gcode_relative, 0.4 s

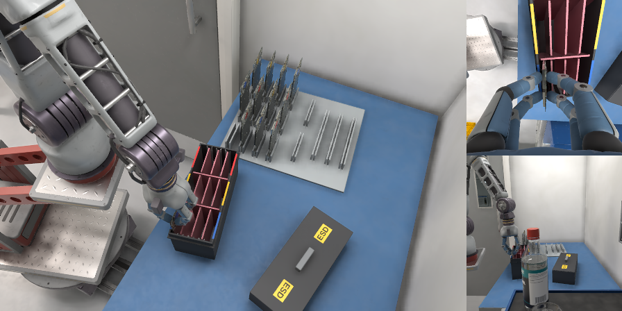R 583 -146 149, 5 0 -100, 99 -14 5, 4, tips 18 -10 147, 18 11 147, -18 10 146, -18 -10 146. Base. Camera 763 -469 916, -8 54 -84, 99 14 0

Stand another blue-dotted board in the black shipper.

G91 G1 X1.2 Y4.0 Z37.0 A0.0 B0.0 C0.0 S8.5
M100 (thumb) 0.0 -2.3 0.5
M100 (index) 0.0 2.0 0.5
M100 (middle) 0.0 1.8 0.5
M100 (ring) 0.0 -1.8 0.5
